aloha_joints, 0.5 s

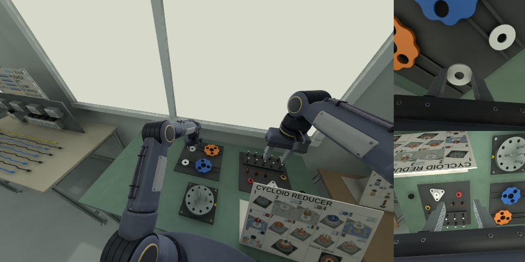R joints -19 12 0 87 -19 87 20, 423 -180 369, 0 0 -100, -1 100 0, 50. L joints -4 61 -5 62 -26 53 51, 649 209 68, 12 9 -99, -58 81 0, 43. Torso joints 589. Base. Camera 56 22 762, 73 19 -65, 25 -97 0
[-0.066, 1.066, -0.090, 1.075, -0.459, 0.929, 0.890, 0.39, -0.331, 0.218, -0.002, 1.521, -0.325, 1.523, 0.350, 0.46, 0.589, 0.000, 0.000, 0.000]

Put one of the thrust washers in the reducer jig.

[-0.311, 0.843, -0.236, 1.535, -0.430, 0.804, 1.386, 0.30, -0.125, 0.377, -0.088, 1.424, -0.326, 1.362, 0.087, 0.41, 0.589, 0.000, 0.000, 0.001]
